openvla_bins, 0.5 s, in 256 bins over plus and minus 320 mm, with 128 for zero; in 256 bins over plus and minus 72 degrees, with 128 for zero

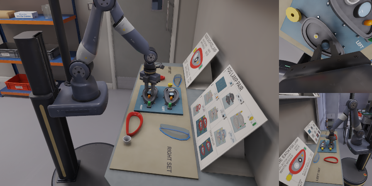R 59 -7 1102, 1 85 52, 79 31 -53, 29. Base. Camera 625, -1 -85 -52

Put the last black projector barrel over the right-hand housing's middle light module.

128 128 128 129 128 128 101 128 128 128
